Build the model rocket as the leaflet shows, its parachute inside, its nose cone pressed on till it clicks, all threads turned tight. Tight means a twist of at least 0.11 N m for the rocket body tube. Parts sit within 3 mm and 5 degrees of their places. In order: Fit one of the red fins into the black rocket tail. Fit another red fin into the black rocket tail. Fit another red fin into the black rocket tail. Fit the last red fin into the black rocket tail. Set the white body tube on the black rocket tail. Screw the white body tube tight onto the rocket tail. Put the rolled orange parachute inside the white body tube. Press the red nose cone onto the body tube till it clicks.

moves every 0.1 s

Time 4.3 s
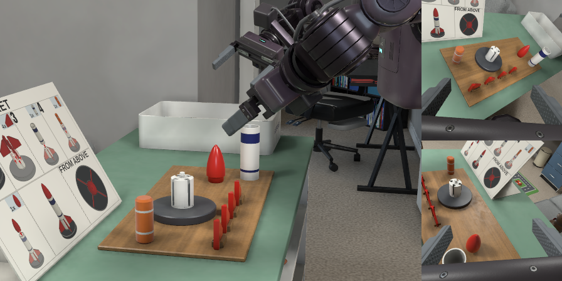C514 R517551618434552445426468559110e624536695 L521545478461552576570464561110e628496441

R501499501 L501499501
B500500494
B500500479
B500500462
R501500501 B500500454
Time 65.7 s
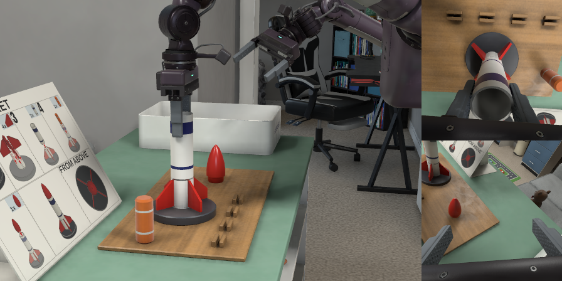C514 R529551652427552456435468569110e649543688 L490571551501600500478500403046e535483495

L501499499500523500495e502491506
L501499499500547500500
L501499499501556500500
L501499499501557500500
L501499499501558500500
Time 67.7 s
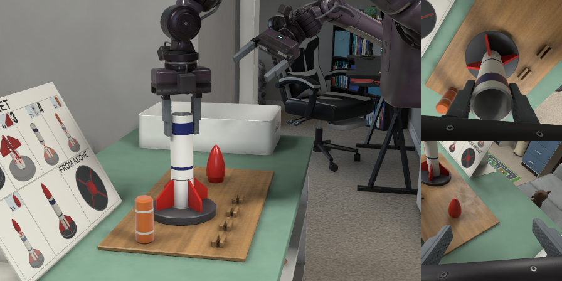C514 R529551652427552456435468569110e649543688 L490571550500600499597500524045e538476498

L501499500501558499500e498502501
L501499500501558499510e498503501
L501499500501558499500
L501499500501554499500
L501499500501533499500
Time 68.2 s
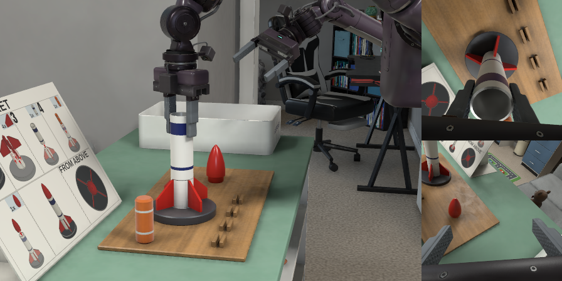C514 R529551652427552456435468569110e649543688 L490571551500600500570500429052e538475498

L501499500500511499500
hold
hold
hold
hold
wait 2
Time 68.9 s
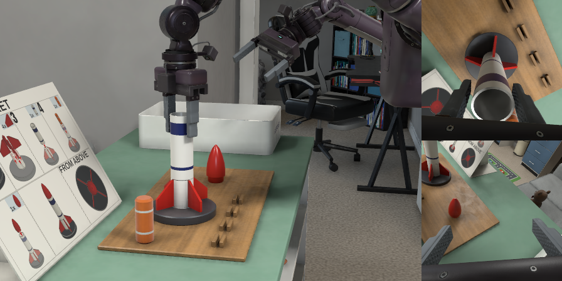C514 R529551652427552456435468569110e649543688 L490571551501600500568499426055e538474499

L501500499500476500500
L501500499500451500500
L501500498500442500500
L501499498500442500500
L501499498499442500500
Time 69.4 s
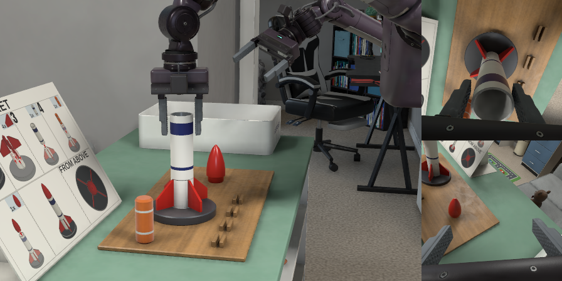C514 R529551652427552456435468569110e649543688 L490571551501600500600499510055e536480496

L501499499499442500500e496509499
L501500500499443500500e499503501
L501500499500443501500e499502501
L501499499500442501500e500499501
L501499499500442500500
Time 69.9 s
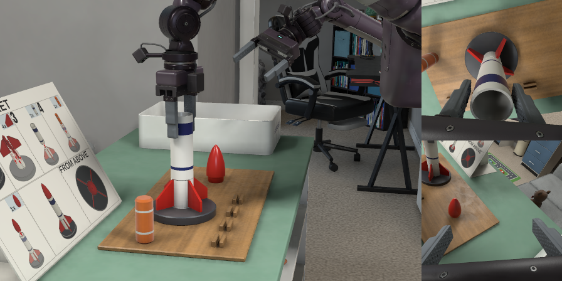C514 R529551652427552456435468569110e649543688 L490571551501600500536500593055e535482495

L501499499499442500500e499501503
L501500498499442500500e499500503
L501499499500442500500e500499502
L501500499500442500500e499501501
L502500499499442500500e499500503
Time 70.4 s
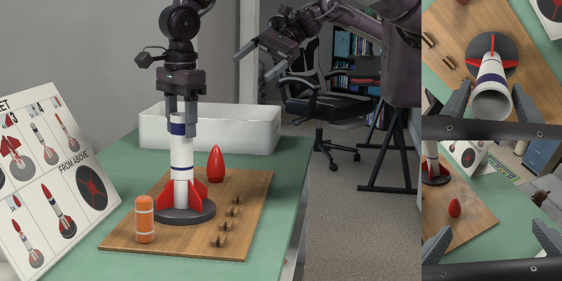C514 R529551652427552456435468569110e649543688 L490571551501600500432501574055e535482495

L501499499500442500500e499501502
L501500499500442500500e500499502
L501500498499442500500
L501499499499442500500e499500503
L501499499500442500500e500499502
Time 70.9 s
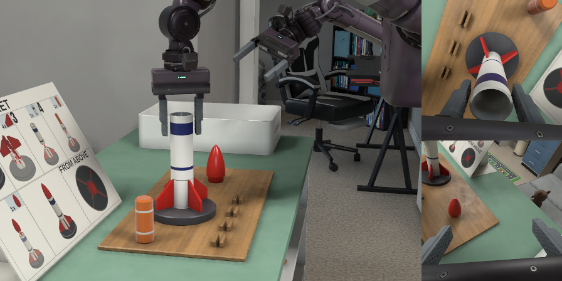C514 R529551652427552456435468569110e649543688 L490571551501600500404501472055e535482495

L501499499500443500500e500499502
L501500498500442500487e499502501
L501499499500442500500e499500502
L501499499500446500500
L501500499500467500500
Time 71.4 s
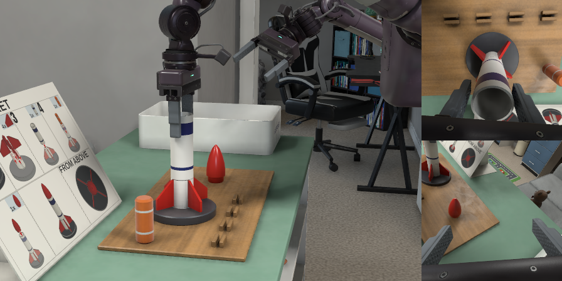C514 R529551652427552456435468569110e649543688 L490571551501600500475500403055e535483495

L501501498500492500500
L501499499500521500500e502493505
L501499499500543500495
L501499499500551500500
L501499499501553500500
